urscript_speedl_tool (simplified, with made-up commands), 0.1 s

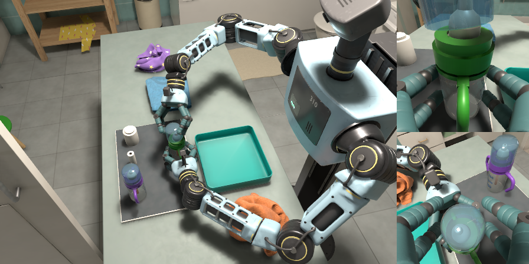R -99 757 647, -8 59 -80, -97 13 20, 44, tips 19 -30 131, 19 30 131, -19 33 131, -19 -33 131. L -86 867 645, -27 25 93, 96 0 28, 49, tips 18 32 131, 19 -33 131, -19 -32 131, -19 31 131. Base. Camera 937, -1 76 64, 100 2 0

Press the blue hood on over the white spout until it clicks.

right: speedl(in_tool([-0.015, -0.002, 0.007, 0.00, 0.00, 0.00]), a=5)
right: rq_move(152)
right: set_thumb([0.000, 0.000, 0.000])
right: set_index([0.000, 0.000, 0.000])
right: set_middle([0.000, 0.000, 0.000])
right: set_ring([0.000, 0.000, 0.000])
left: speedl(in_tool([0.000, 0.000, 0.000, 0.00, 0.00, 0.00]), a=5)
left: rq_move(177)
left: set_thumb([0.000, 0.000, 0.000])
left: set_index([0.000, 0.000, 0.000])
left: set_middle([0.000, 0.000, 0.000])
left: set_ring([0.000, 0.000, 0.000])
set_base([0.000, 0.000, 0.00])
